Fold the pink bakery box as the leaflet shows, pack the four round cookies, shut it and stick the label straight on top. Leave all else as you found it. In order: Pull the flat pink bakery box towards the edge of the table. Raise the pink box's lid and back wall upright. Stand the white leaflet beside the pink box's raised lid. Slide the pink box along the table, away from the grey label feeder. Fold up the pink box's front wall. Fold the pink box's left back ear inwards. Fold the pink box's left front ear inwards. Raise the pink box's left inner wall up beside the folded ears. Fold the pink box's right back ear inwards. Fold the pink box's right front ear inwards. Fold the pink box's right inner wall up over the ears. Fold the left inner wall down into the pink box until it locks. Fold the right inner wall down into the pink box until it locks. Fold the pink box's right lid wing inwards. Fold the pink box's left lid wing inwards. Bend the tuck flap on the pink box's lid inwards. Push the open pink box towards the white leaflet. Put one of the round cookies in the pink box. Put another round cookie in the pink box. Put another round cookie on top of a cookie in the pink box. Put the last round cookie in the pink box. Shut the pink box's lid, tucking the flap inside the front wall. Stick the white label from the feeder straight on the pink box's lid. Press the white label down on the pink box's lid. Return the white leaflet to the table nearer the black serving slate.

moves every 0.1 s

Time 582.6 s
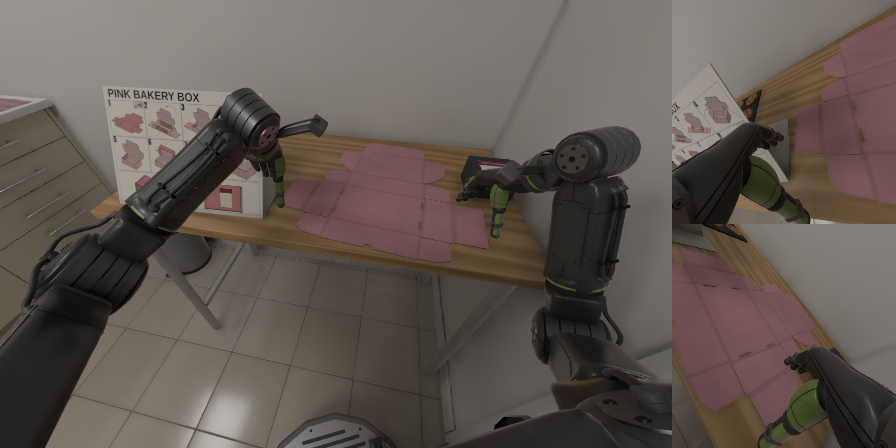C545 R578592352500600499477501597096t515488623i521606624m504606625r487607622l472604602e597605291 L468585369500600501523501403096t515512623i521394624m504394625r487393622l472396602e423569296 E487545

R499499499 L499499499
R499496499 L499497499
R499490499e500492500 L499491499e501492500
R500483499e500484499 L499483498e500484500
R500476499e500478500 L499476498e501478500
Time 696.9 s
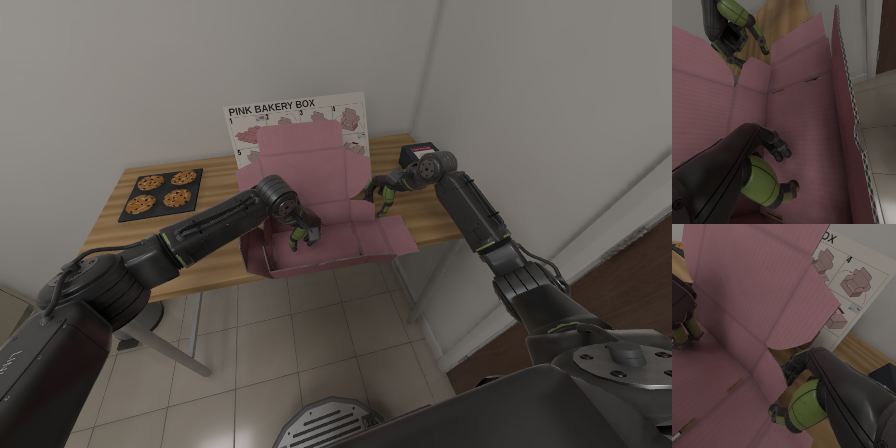C548 R529626381479597488448499585035t515522624i524572625m506571625r490541566l478539560e587602304 L479633356471596494434476429033t515478624i523431625m506429625r490460566l479461559e422579290 E483548

R492487483504488492500
R494491489503492494500 Li503482501
R496495495
R498497499500499500500 Li503481501
Ri500498500 L499507497
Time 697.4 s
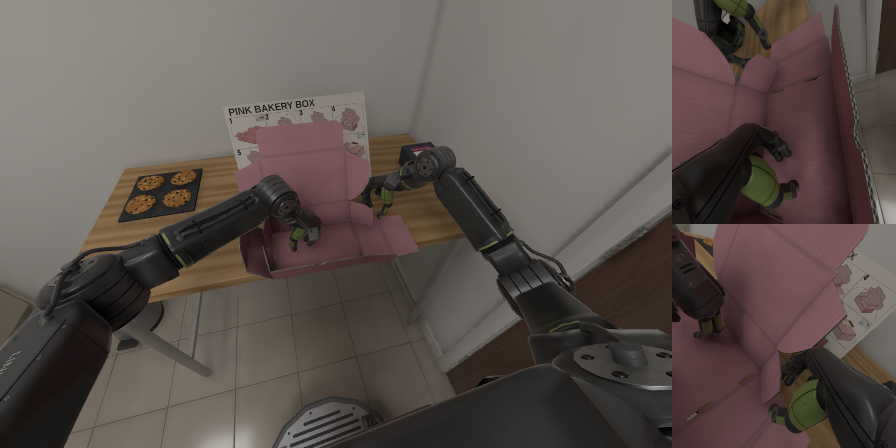C548 R528624377486599490440500580035t515522624i524572625m506571625r490541566l478539560e589601304 L478634356471595494434475429034t515478624i524431625m506429625r490460566l479461559e421579290 E483548

Li503480502
R498498499
R495498492502497498500
R490499483505494495500 Li503479501
R486500479506493494500
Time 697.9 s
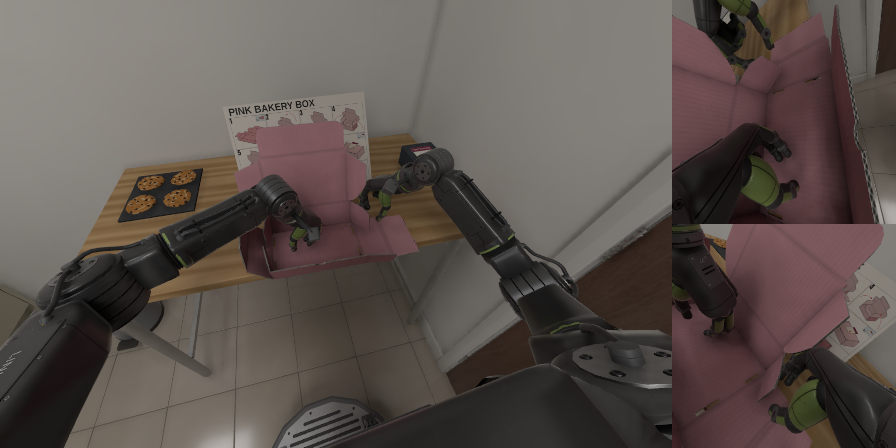C548 R526623373490599494436499577035t515522624i523572626m506571625r490541566l478539560e590602303 L478633356471595494434475429034t515478624i524430625m506429625r490460566l479461559e421579290 E483548

R482501480507493494500i501498499 Li503478501
R478503485507494496500
R474504490507497498500 Li503478501
R473505495507500500500
R473505499506503503500i500502501m501501500 Li503477501
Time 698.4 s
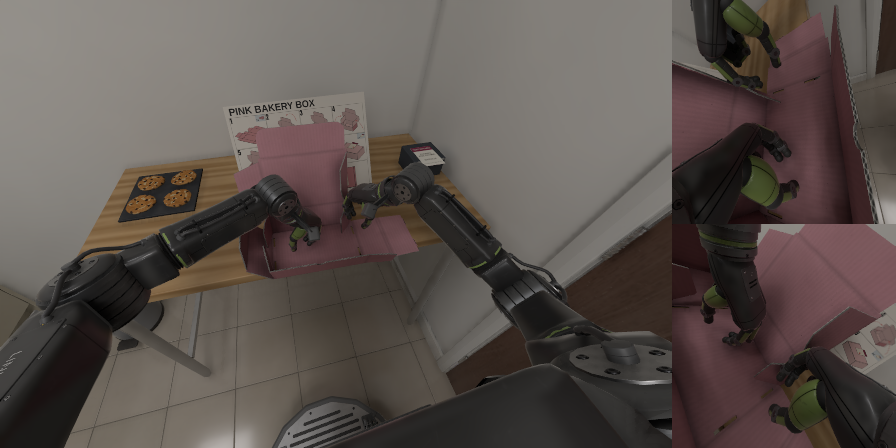C548 R515625369494600507432491573033t515522624i524569625m505570625r490541566l478539560e587605301 L478633356471595494434475429034t515478624i523430625m506429625r490460566l479461559e422579290 E483548

R474507502506504504500i500502501
R477508507506505504500i500502501
R484506506504504503500i500501500 Li503477500
Rm500502500
Li503476500
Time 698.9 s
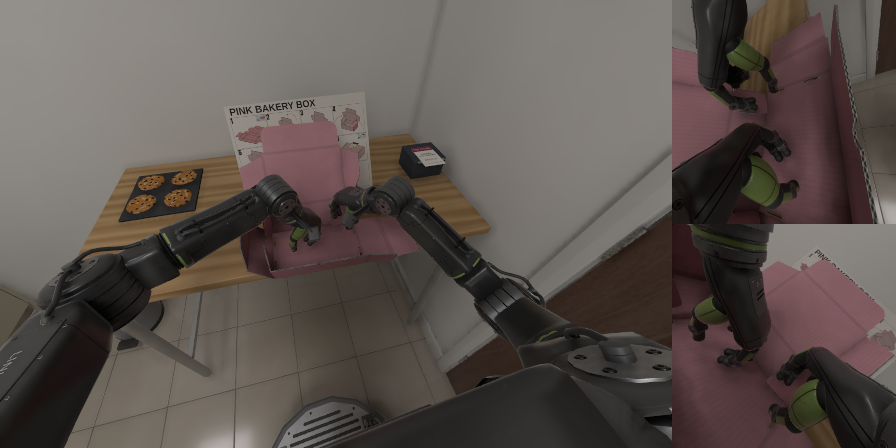C548 R506628371489598514438483576035t515522624i524572625m506571625r490541566l478539560e581610300 L479633356471596494434475429034t515478624i524429625m506429625r490460566l479461559e422579290 E483548

hold
hold
L500507498
hold
hold
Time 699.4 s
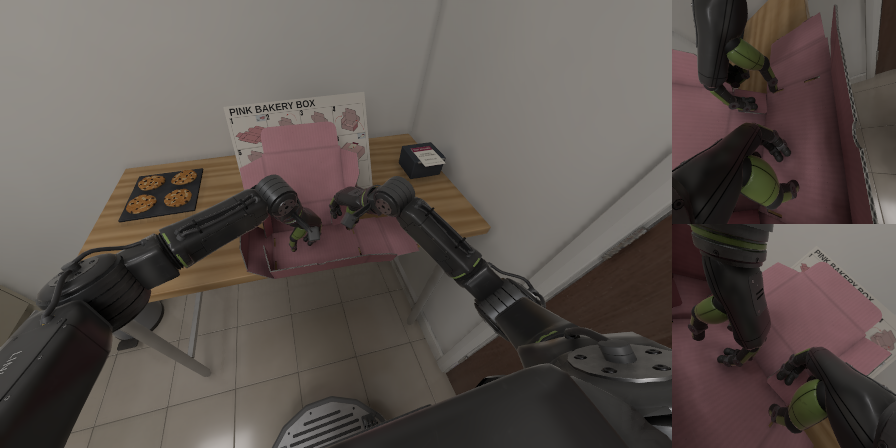C548 R506628371489598514438483576035t515522624i524572625m506572625r490541566l478539560e581610300 L478633356471595494434475429035t515478624i524429625m506429625r490460566l479461559e422579290 E483548

hold
Li504476501
R501500501m500500501
Li504477501
R501500500 Li503477501
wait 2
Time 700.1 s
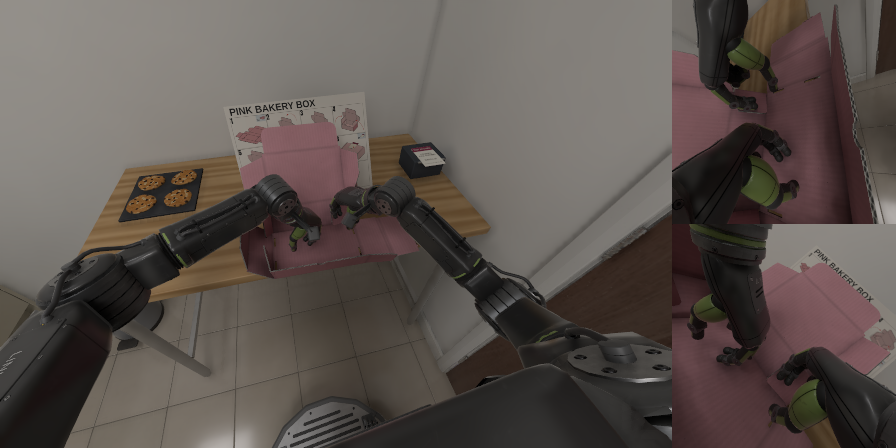C548 R507628371489598514438482576035t515522624i524572625m506572626r490541566l478539560e581610300 L478633356471595494434475429035t515478624i524429625m506429625r490460566l479461559e422579290 E483548

R514492505497497498500
R528484510493494495500m500500499
R534483511491494495500 Li503478501
R533489508491495497500
R528495506492498501500
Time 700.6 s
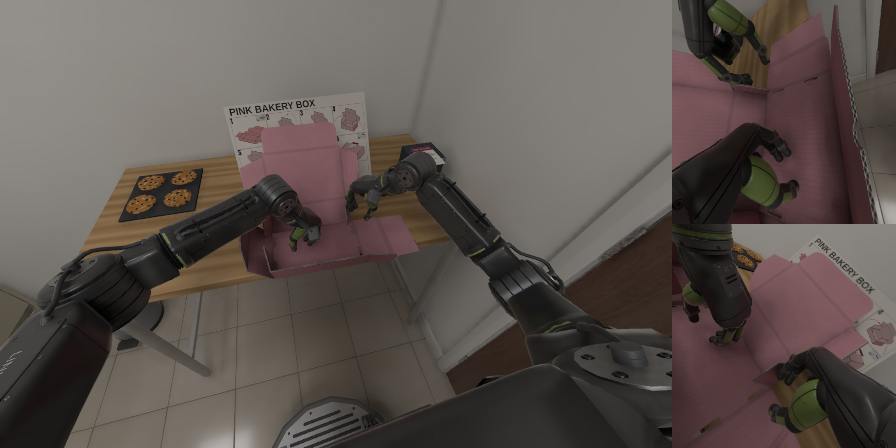C548 R520623375495600501431495572035t515522624i524572625m506572625r490541566l478539560e587602305 L478633356471595494434475429034t515478624i524429625m506429625r490460566l479461559e422579290 E483548

R521500505491500504500
R513506503490502508500
R507509502490504512500 Li503477501
R504512500490506514500
R503512501490506514500 Li503476501
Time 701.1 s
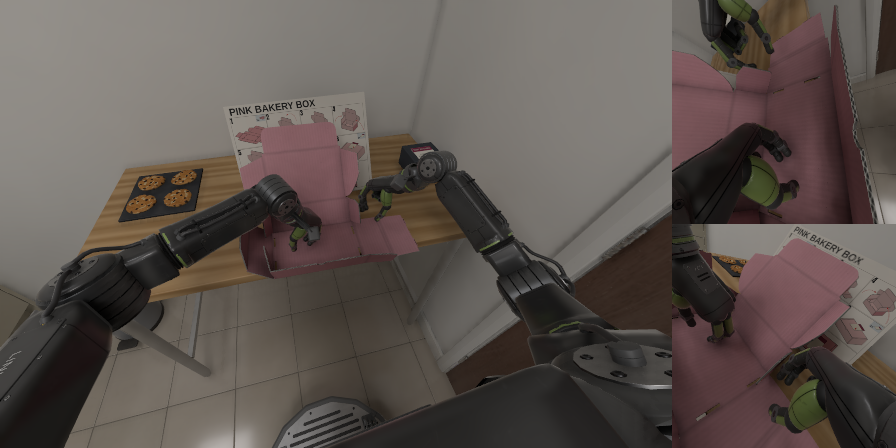C548 R526626376477596484435497576035t515522624i524572625m506572625r490541566l478539560e589602304 L478633356471595494434475429034t515478624i524429625m506429625r490460566l479461559e422579290 E483548

R501512503489506514500
R500511507489507513500
R497510511489507513500 Li503476500
R495509516488506513500
R493508518488506512500
